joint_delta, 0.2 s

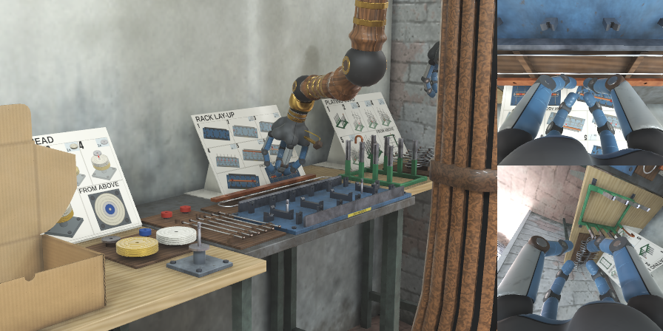R joints 9 -10 7 127 1 -98 -4, 502 -377 1128, 31 -10 -95, 93 -19 32, 44, tips 0 -32 179, 31 0 178, 0 31 178, -31 0 178. L joints -6 3 -7 80 -12 -65 -10, 644 170 897, 35 12 -93, -85 46 -26, 25, tips 0 22 179, 23 0 179, 0 -23 179, -23 0 179. Torso joints 718. Base. Camera -1325 1398 1353, 85 -48 -19, -49 -87 0

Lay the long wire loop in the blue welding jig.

R500499500501501500500499t500499499i500500500m500500500r500500500 L499506499480497514505500i500500500m500500500r500500500 B500500500
